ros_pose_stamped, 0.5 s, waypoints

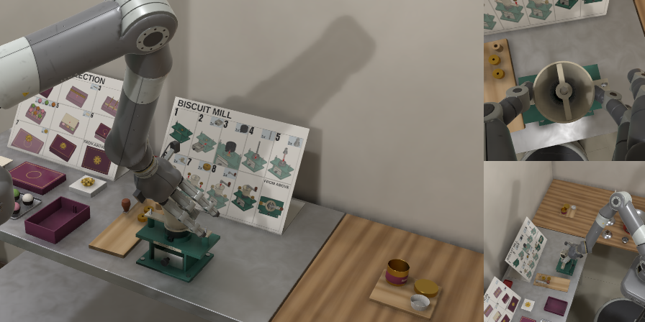R 632 -3 161, 56 1 -83, 3 -100 1, 78, tips 0 -53 176, 30 98 176, 0 48 178, -30 101 174. Base. Camera -401 -1051 1084, 68 56 -47, 66 -75 6
pose: {position: {x: 0.6321, y: -0.0034, z: 0.1611}, orientation: {x: -0.956, y: -0.014, z: -0.293, w: 0.001}}
gripper: {position: 0.0777}
thumb: {thumb_x: 0.0000, thumb_y: -0.0530, thumb_z: 0.1758}
index: {index_x: 0.0303, index_y: 0.0976, index_z: 0.1757}
middle: {middle_x: 0.0000, middle_y: 0.0479, middle_z: 0.1784}
ring: {ring_x: -0.0303, ring_y: 0.1008, ring_z: 0.1742}
base: {forward: 0.0000, left: 0.0000, turn_left: 0.000}

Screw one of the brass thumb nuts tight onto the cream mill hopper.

pose: {position: {x: 0.6304, y: -0.0038, z: 0.1679}, orientation: {x: -0.956, y: -0.014, z: -0.293, w: 0.001}}
gripper: {position: 0.1026}
thumb: {thumb_x: 0.0000, thumb_y: -0.0646, thumb_z: 0.1758}
index: {index_x: 0.0303, index_y: 0.1227, index_z: 0.1587}
middle: {middle_x: 0.0000, middle_y: 0.0615, middle_z: 0.1784}
ring: {ring_x: -0.0303, ring_y: 0.1234, ring_z: 0.1583}
